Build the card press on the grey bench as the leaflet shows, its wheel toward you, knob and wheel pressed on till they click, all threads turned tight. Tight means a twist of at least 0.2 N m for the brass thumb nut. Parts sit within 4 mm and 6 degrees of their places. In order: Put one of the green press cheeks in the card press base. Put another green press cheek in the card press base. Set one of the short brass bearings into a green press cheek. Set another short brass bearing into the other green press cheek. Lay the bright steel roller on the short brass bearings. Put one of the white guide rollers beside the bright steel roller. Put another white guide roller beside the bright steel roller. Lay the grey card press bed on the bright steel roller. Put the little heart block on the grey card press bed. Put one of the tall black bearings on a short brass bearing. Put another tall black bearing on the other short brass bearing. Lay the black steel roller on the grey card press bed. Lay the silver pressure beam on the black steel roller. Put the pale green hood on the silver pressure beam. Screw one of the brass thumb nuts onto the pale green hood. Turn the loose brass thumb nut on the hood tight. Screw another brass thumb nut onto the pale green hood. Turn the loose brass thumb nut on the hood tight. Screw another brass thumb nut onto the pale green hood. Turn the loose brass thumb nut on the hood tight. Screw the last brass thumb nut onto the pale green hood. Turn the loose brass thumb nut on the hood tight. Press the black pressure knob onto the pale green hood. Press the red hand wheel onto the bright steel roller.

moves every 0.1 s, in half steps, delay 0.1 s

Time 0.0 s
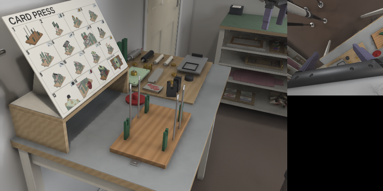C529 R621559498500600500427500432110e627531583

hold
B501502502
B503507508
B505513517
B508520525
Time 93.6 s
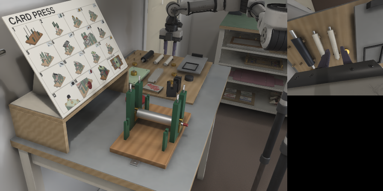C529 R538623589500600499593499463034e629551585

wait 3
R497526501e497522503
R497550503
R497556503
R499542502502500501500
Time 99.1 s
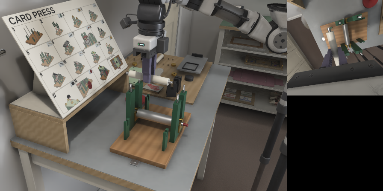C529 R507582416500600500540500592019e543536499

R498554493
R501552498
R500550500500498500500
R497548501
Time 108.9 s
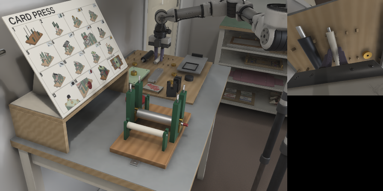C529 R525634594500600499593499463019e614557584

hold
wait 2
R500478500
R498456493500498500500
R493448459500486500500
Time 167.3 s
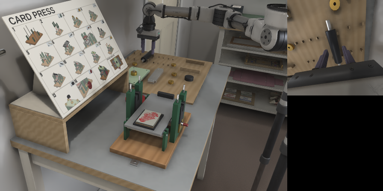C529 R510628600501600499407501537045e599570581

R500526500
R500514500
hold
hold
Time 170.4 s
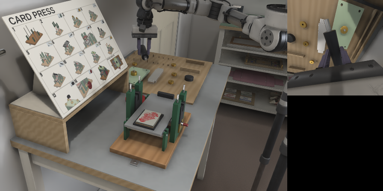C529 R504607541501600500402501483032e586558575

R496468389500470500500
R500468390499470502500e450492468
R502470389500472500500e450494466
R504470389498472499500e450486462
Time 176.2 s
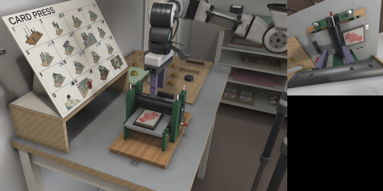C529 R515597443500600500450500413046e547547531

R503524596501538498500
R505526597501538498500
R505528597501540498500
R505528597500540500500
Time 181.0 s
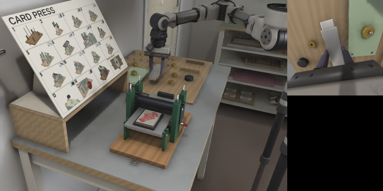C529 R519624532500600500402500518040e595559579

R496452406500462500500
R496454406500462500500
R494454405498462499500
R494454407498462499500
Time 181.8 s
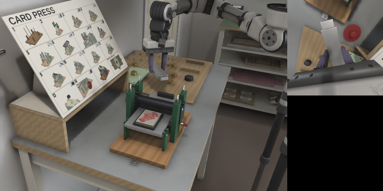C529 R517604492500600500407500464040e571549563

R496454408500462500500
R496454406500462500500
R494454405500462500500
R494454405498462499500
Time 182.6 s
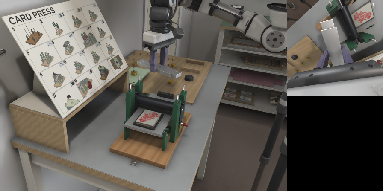C529 R516586453500600500439500421040e550541534

R495480416500466500500
R496506427500472500500
R497532453497482501500
R500546477497490501500
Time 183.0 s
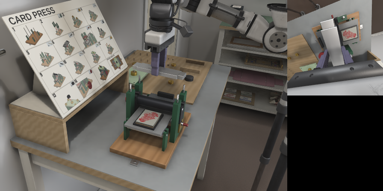C529 R515584436501600500459501409040e545541520

R499552496
R501548498
R500530500
hold
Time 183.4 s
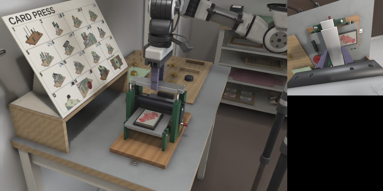C529 R515594434500600499461500408040e543546521

hold
hold
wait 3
R499504502
R499510502503500499500
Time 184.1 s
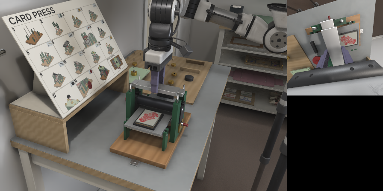C529 R515595434500600499461499408040e543546521

R499514502
R500514500
hold
R500506500
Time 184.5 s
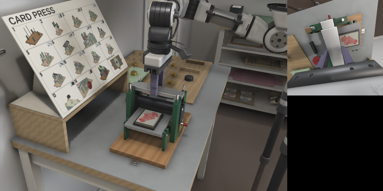C529 R515597434501600501461501408040e543547520

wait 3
R500504500
hold
R497502501
R498502499
hold
R501502496
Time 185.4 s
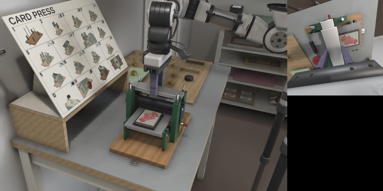C529 R515597434501600501461501408040e543547520

hold
R503498497
R503498499
hold
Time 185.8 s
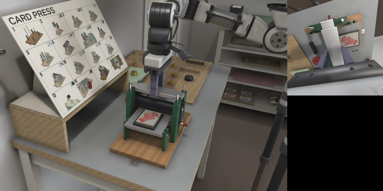C529 R515597434501600501461501408040e543547520

R502498501
R503498503
hold
R501498503
R499500504500500500500
hold
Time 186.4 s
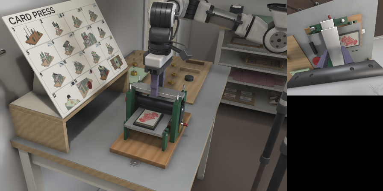C529 R515597434500600500461500408040e543547521

R497498503
hold
R497500501
R500500500
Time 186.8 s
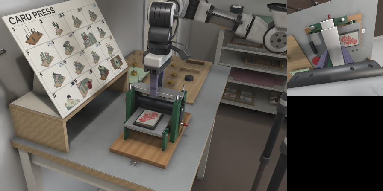C529 R515597434500600500461500408040e543547521

R503502499
hold
hold
hold
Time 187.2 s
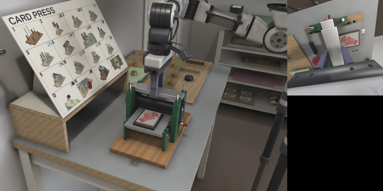C529 R515598434500600500461500408040e543547521

R500508500
R500516500
R500520500
R500518500
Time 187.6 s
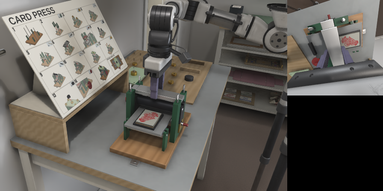C529 R515600434501600500461500408040e543549521

R500512500
hold
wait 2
R500500500500500500510
R500500500500500500508
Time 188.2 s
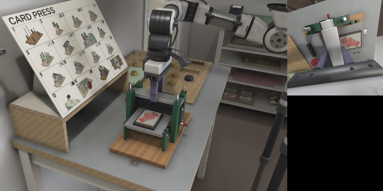C529 R515602434500600500461500408040e543549521

hold
hold
R500490500
R500472500
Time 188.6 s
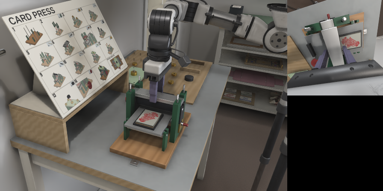C529 R515602434501600500461500408048e543549521

R501458515500506500508
R503452541500516500500
R503464566500528500518
R503488579500534500500
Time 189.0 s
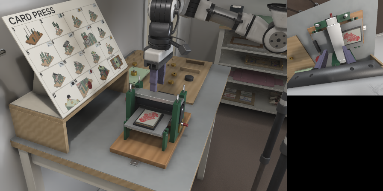C529 R515593442500600500452500413053e546544527

R503508584500536500523
R504514586500536500500
R504514588501536498510e537510570
R502514587501536498500e539514566
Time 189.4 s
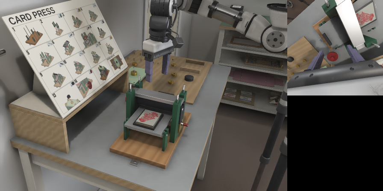C529 R516595460500600500430500428086e554545543

R500514587500536500508
R496512585502538501500
R492512584502538501506
R489514583501536498500
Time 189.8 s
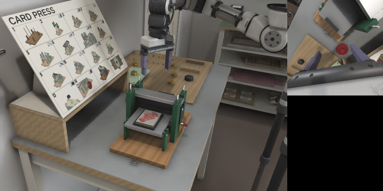C529 R515597478500600500414500450100e563547555

R486514584500536500505
R482514583500536500500
R478512581500536500500
R475512580500536500500
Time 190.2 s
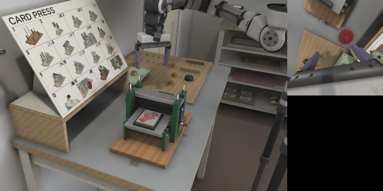C529 R511600495500600500403500474105e571548564

R473514579502536501503
R468514580502536501500
R465512579500536500500
R463512578500538500500
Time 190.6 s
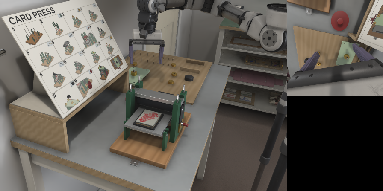C529 R504603512501600500400501500108e576549568

R463514578500538500500
R463516578502536501500
R467526573502534501500
R470542564499530502500
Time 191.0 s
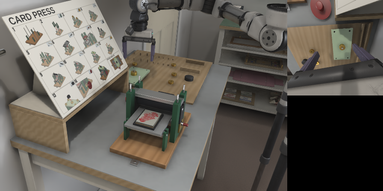C529 R497607528501600500404501527108e578551569

R477556547499522502500
R486564527502512501500
R494552511502504501500
R497526501
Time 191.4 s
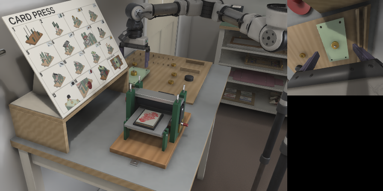C529 R493619534501600500407501537108e577557570

R500506500
hold
hold
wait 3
R501520498
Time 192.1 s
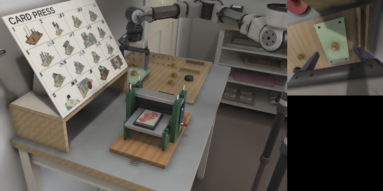C529 R493620534500600500407500537108e577558570

R501542498498502499500
R501552498
R500546500500500500500
R500538500
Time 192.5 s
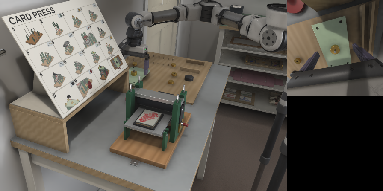C529 R493628534501600499407501537108e577562570

R500528500
hold
R502504501
R500500500
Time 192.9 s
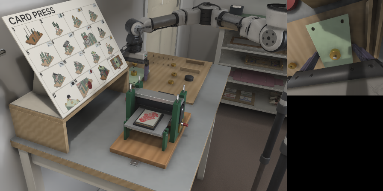C529 R494633534501600500407501537108e577564570

R500500500500500500474
hold
hold
R500500500
hold
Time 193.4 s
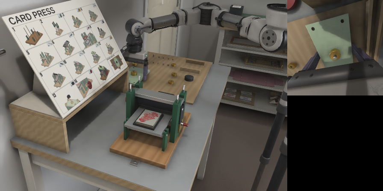C529 R494633534501600500407501537096e577564570

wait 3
R500480500
R505458498500498500500
R531442490500488500500
R562440481500476500500
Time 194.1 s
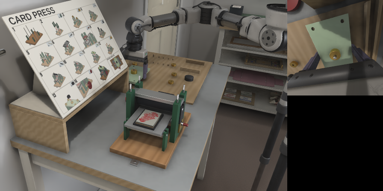C529 R494628534501600500407501536096e579560571

R584452472500468500500
R588464465500464500500
R576468450500462500500
R557464439499462497500e511488504
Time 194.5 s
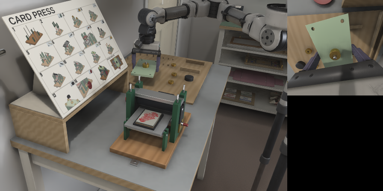C529 R511619528500600500401500513096e589555576

R535460423499462497500
R516458410500460500500
R503456404500460500500
R498454400500462500500
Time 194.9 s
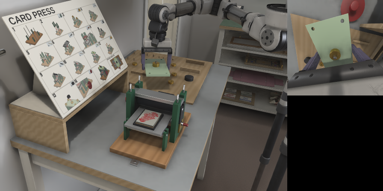C529 R517611511500600500401500485096e583552572

R496454399500462500500
R495454399500462500500
R496454401498462499500
R496454401498462499500
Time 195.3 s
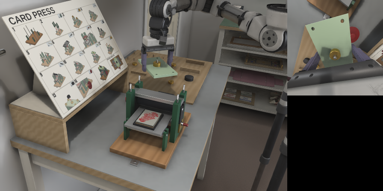C529 R517602490501600500409501458096e569547562

R496454401500462500500
R496452399500462500500
R496454399499462502500
R496454401499462502500
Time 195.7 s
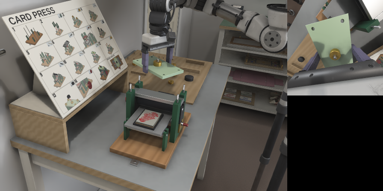C529 R516593469501600500424501435096e558543547

R496454401500462500500
R496454401500462500500
R496454401500462500500
R496462406497464501500
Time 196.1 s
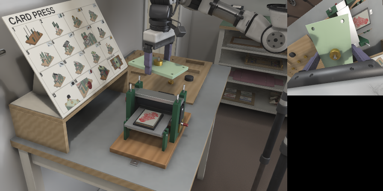C529 R515584449501600501445501416096e549539529

R498492425497472501500
R498526451500482500500
R498546476500492500500
R498544493
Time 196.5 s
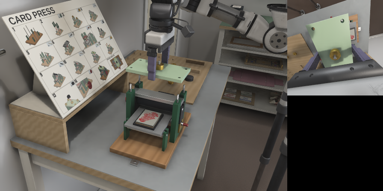C529 R515584435501600501461501408096e544541519

R502526501
hold
hold
hold
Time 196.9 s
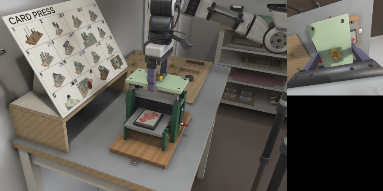C529 R515590434501600500461500408096e544543520

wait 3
R500504500
R500510500
R500514500
R500512500
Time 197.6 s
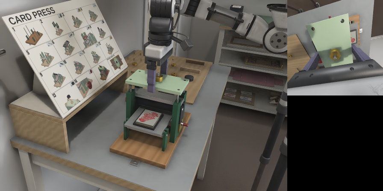C529 R515591434501600500461500408096e544544520

R500506500
hold
hold
R500508500
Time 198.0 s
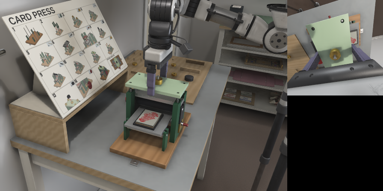C529 R515593434501600500461500408096e544545520

R500518500
R502524501
R502522501
R502518501
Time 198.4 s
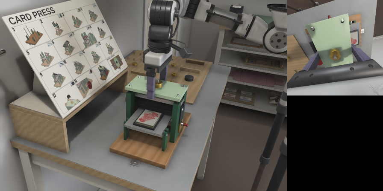C529 R515596434500600500461500408096e543546521

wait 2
R502514501
R502510501
R502506501
R502502501
R499502502
hold
R497502501
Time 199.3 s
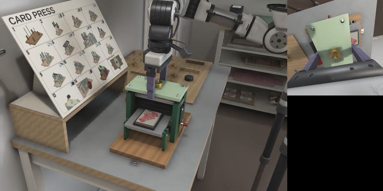C529 R515596434500600500461500408096e544546521

R498502499
R499502497
R501502498
hold
R503502499
hold
R504502501
hold
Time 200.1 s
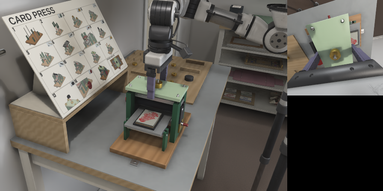C529 R515597434501600500461500408096e543546521

R501494503
hold
R499496504
R497496503
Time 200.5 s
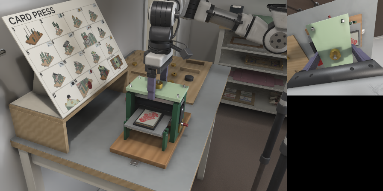C529 R515596434501600500462500408096e544546521

hold
R497498501
hold
R498498499
R500500500
hold
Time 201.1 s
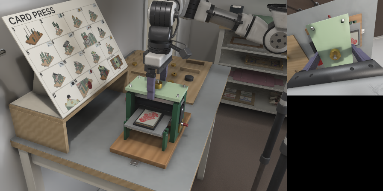C529 R515597434501600500462500408096e543546521

hold
hold
R500504500
R500510500
hold
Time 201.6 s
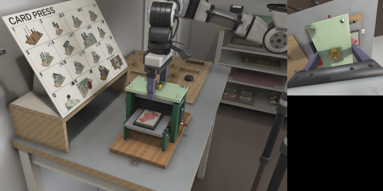C529 R515598434501600500461500408096e543547521

hold
hold
R500502500500500500512
hold
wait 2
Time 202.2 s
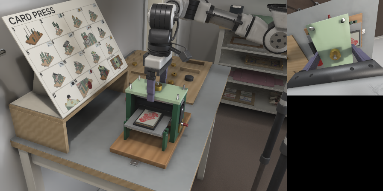C529 R515598434501600500462500408104e543547521

hold
hold
R500488500
R500470500
R501442503500498500497
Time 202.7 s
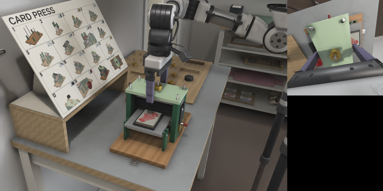C529 R515597434501600500461500408108e544546521

R504418512
R509424537
R516458571
R521498594500498500468
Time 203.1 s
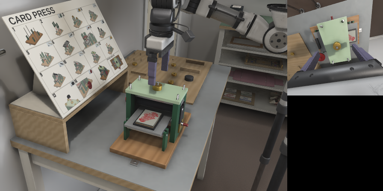C529 R516583440500600500462500407105e547540527

R523528599
R524544597501498498468
R524548597503496499500
R523548599503496499487
